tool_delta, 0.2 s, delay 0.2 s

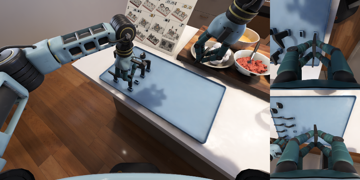R 235 280 343, -12 98 15, 82 19 -53, 1, tips 19 -7 130, 19 10 130, -19 10 130, -19 -7 130. L -39 427 370, 0 100 0, -52 0 -85, 1, tips 19 7 130, 19 -10 131, -19 -10 130, -19 7 130. Base. Head 0 55. Camera 523, 0 82 57, 100 0 0

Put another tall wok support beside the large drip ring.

R500500500500500500499t500527483i500457464m500457461r500540464 L500500461500500427499t500470478i500544462m500541465r500460465 B500500500
